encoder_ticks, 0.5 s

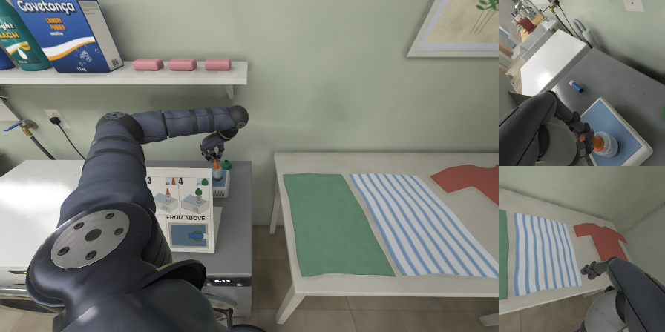R joints 85 58 -55 114 71 -97 48, 520 -265 385, 0 0 -100, 100 0 0, 96, tips 15 -12 123, 24 105 124, 6 106 125, -10 40 66, -21 39 60. L joints 85 73 -92 95 65 -113 141, 436 531 186, 0 0 -100, 52 -85 0, 1, tips 15 -35 125, 24 -47 125, 6 -56 126, -10 -42 57, -22 -42 52. Torso joints 777. Base. Head 42 42. Camera 112 55 645, 55 50 -67, 67 -74 0
3019,2710,1427,3348,2851,946,2597,96,15,-12,123,24,105,124,6,106,125,-10,40,66,-21,39,60,3019,2879,999,3134,2793,761,3647,1,15,-35,125,24,-47,125,6,-56,126,-10,-42,57,-22,-42,52,777,0,0,2048,2525,2525

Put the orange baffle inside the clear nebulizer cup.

3019,2709,1427,3347,2850,946,2597,96,15,-12,123,23,106,124,6,106,125,-11,40,66,-21,38,60,2973,2867,989,3111,2783,811,3667,0,15,-43,122,23,-46,125,6,-50,124,-10,-43,57,-21,-41,53,777,0,0,2048,2525,2525
